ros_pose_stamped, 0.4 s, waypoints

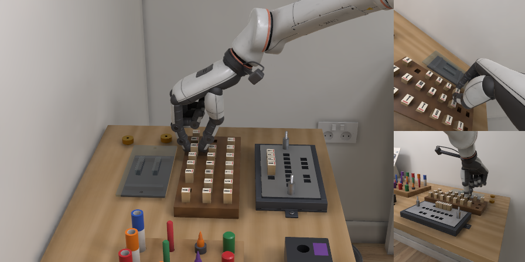R 478 -503 52, 5 -3 -100, 93 -37 6, 0, tips 21 50 176, 22 82 178, 9 61 101, -14 57 90, -30 55 81. Base. Camera 781 586 642, -25 -86 -44, -96 28 -2
pose: {position: {x: 0.4776, y: -0.5030, z: 0.0523}, orientation: {x: 0.829, y: 0.559, z: 0.011, w: 0.027}}
gripper: {position: 0.0002}
thumb: {thumb_x: 0.0212, thumb_y: 0.0500, thumb_z: 0.1764}
index: {index_x: 0.0225, index_y: 0.0820, index_z: 0.1783}
middle: {middle_x: 0.0091, middle_y: 0.0610, middle_z: 0.1008}
ring: {ring_x: -0.0137, ring_y: 0.0571, ring_z: 0.0901}
little: {little_x: -0.0296, little_y: 0.0554, little_z: 0.0809}
base: {forward: 0.0000, left: 0.0000, turn_left: 0.000}

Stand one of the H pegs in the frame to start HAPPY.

pose: {position: {x: 0.4719, y: -0.4949, z: 0.0950}, orientation: {x: 0.829, y: 0.559, z: 0.011, w: 0.027}}
gripper: {position: 0.0005}
thumb: {thumb_x: 0.0221, thumb_y: 0.0613, thumb_z: 0.1730}
index: {index_x: 0.0244, index_y: 0.0695, index_z: 0.1747}
middle: {middle_x: 0.0091, middle_y: 0.0615, middle_z: 0.0937}
ring: {ring_x: -0.0141, ring_y: 0.0581, ring_z: 0.0835}
little: {little_x: -0.0295, little_y: 0.0573, little_z: 0.0754}
base: {forward: -0.0002, left: 0.0000, turn_left: 0.000}
